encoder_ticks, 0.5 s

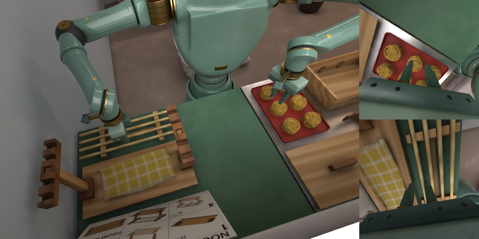R joints 106 78 -103 105 -122 97 79, 458 -438 101, 1 -1 -100, -99 -17 0, 25. L joints 118 40 -114 127 115 -85 45, 406 149 117, 2 -1 -100, -90 -43 -1, 30. Torso joints 239. Base. Camera 825 -229 731, -54 0 -84, 13 99 -9
3253,2933,877,3245,661,3149,2941,25,3387,2502,752,3493,3352,1086,2558,30,239,0,0,2048

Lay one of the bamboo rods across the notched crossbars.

3205,2930,881,3230,668,3102,2970,25,3384,2500,751,3491,3350,1087,2557,30,241,0,0,2048
